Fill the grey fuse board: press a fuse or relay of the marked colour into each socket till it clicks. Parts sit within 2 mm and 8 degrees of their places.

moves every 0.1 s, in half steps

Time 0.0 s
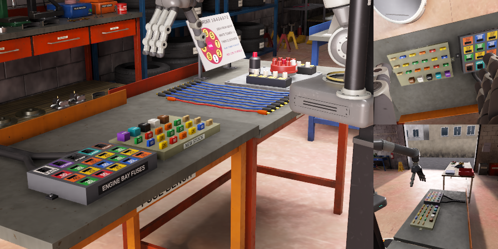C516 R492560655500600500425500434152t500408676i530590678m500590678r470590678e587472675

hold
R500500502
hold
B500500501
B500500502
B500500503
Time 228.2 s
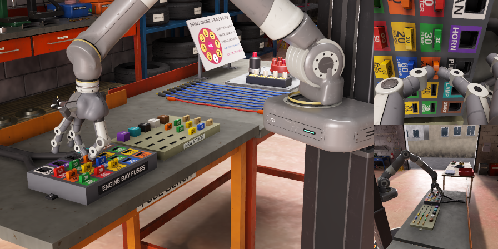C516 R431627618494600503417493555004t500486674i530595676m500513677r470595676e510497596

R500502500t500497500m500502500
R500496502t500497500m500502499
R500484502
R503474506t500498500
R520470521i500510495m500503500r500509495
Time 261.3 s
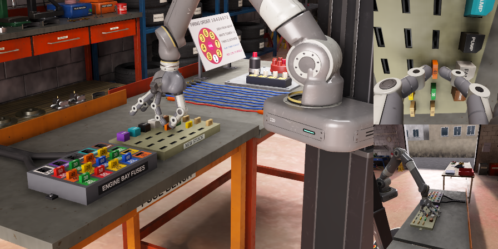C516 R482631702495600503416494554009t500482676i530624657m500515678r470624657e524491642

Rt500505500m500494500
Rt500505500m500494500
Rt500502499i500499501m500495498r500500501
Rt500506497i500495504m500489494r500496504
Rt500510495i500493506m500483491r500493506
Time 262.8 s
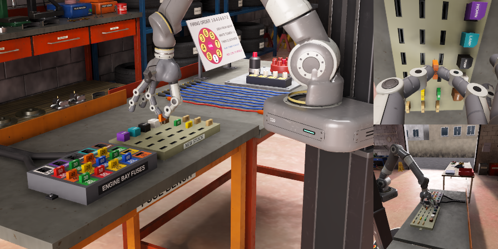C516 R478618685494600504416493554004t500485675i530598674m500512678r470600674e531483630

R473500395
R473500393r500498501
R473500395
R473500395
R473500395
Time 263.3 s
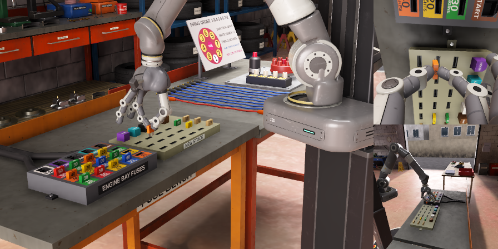C516 R470618655495600504416493554003t500485675i530594676m500512678r470598675e532479616

R475500395
R476500399
R477502408
R483512430
R489522455
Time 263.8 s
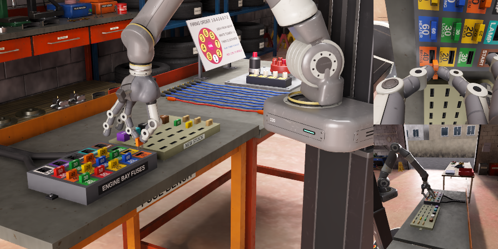C516 R464620631495600504416494554003t500485675i530594676m500512678r470598676e532479605

R495522479
R497516494
hold
hold
hold
hold
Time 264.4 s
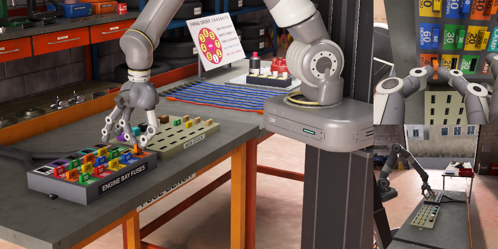C516 R464623630495600503416494554003t500485675i530594676m500512678r470598676e530481604

R500504500t500514494i500502499m500478489r500500499
R502508500t500525487i500505498m500462477r500502498
R504510497t500534479i500504498m500450463r500501499
R504510497t500534479i500501500r500499500
R504512497i500498501m500450463
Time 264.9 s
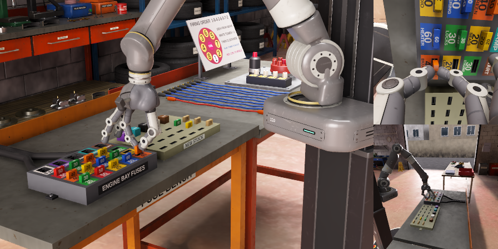C516 R464624629494600503416493554002t500487674i530598675m500512677r470598674e529481604

R504516497r500497502
R504518497i500498501
R504520497
R504524497
R504526499
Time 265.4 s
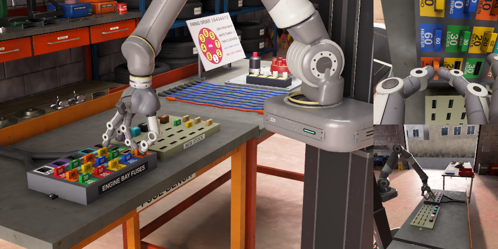C516 R464627629494600503416493554001t500487674i530596676m500512677r470596676e527482604

hold
hold
R502516500t500525487i500499500m500459476r500499500
R502512500t500509496i500499500m500484494r500499500
R502508500t500499500i500501500m500500501r500501500
R500504500t500498500i500501500m500501500r500501500
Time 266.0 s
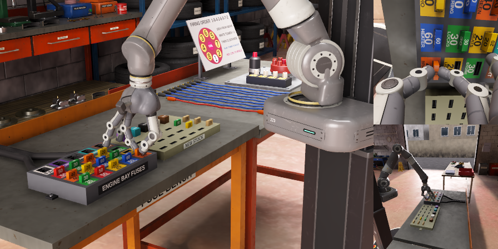C516 R464627629494600503416493554004t500486674i530595676m500513677r470595676e528482604

R500502500t500497500m500502500
R500496500t500496500m500502499
R500484502
R501474506m500502500
R510472523i500507497m500502500r500507497
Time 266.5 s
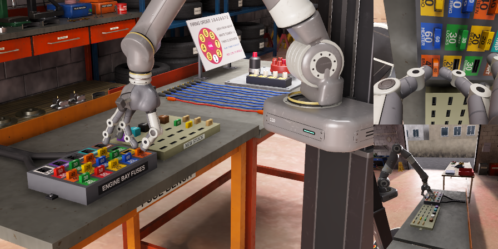C516 R464624630494600503416494554011t500482674i530596676m500516677r470596676e530481604

R521474545t500498501i500516491m500503501r500516491
R531482570t500497501i500521487r500521487
R538492587500500502500i500518487r500517488
R541500593t500497501i500513490r500514489
R541500593502500500500i500509493m500501500r500509492
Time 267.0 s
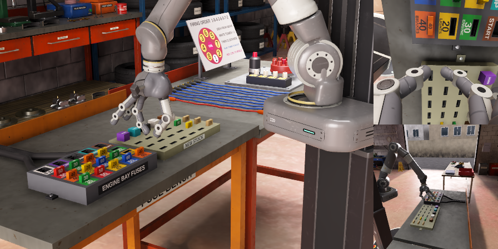C516 R473620649493600503416493554016t500479675i530618662m500519678r470618663e535478613

R541500593i500506495
R541500593r500503497
R541500593i500501499
R541500593502500502500i500504497r500501499
R543500592
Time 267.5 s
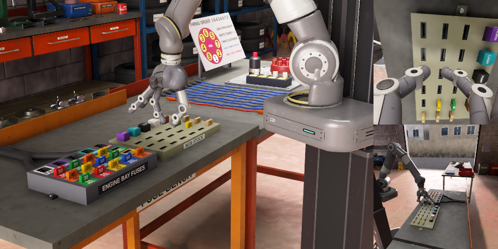C516 R485620675493600504416492554018t500478675i530622659m500520678r470624657e536478624

R543500592i500502498
R541502593
R541502591
R538512585502500502500
R534524576
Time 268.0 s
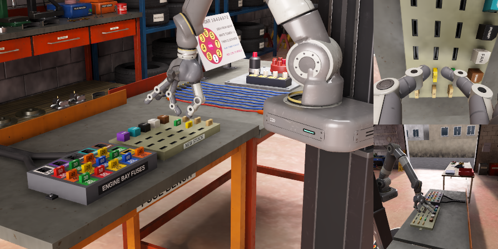C516 R496621700492600505416491554018t500478675i530625657m500520678r470624657e536482637

R522538549
R509544521
R503534504
R500518500
R500508500
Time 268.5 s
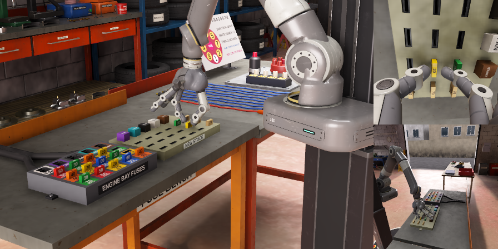C516 R499630707492600505416491554018t500478675i530624657m500520678r470624657e533487645

R500502498500500502500
R500500498
hold
Rt500503500m500496500
R500502500t500504500m500495500
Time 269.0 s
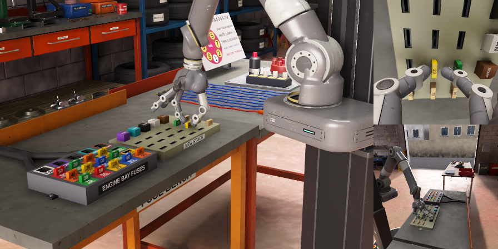C516 R499630707491599505416490554017t500478675i530624657m500519678r470624657e534487645

hold
R500502500t500504500m500495500
Rt500504500m500495500
Rt500504500m500495500
Rt500499500m500499499
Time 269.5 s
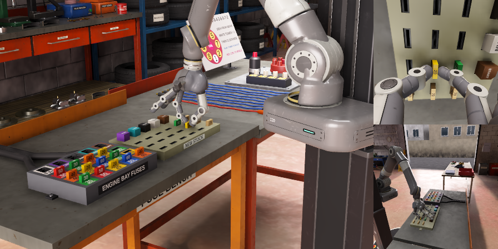C516 R499631707491599505416490554006t500483676i530624657m500513679r470624657e533487646

Rt500504498i500497502m500493496r500498502
Rt500508496i500493506m500486493r500495505
Rt500511495i500493506m500483492r500493506
R500498500i500492506m500485494r500492506
R500486500t500510496i500492506r500492506
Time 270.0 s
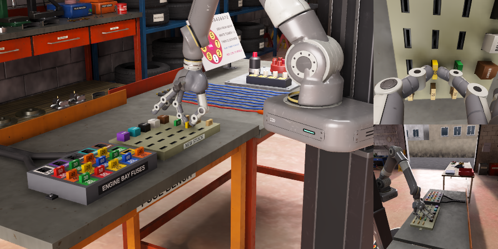C516 R499631707491600505416490554004t500484675i530617663m500511677r470618663e533487646

R500470500i500492506r500492506
R499458496i500492505r500492505
R494454491i500492505r500492505
R481460467i500492505r500492505
R462468439500500498500i500492505r500492505
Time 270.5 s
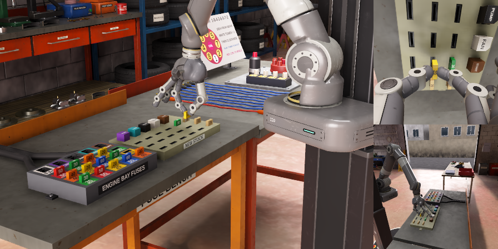C516 R497620704491599505416490554004t500484675i530606671m500511677r470606670e537482639

R451482421i500492504r500492505
R445496411i500495503r500493504
R443500410
R443500410498500498500i500497501
R445500409i500499500
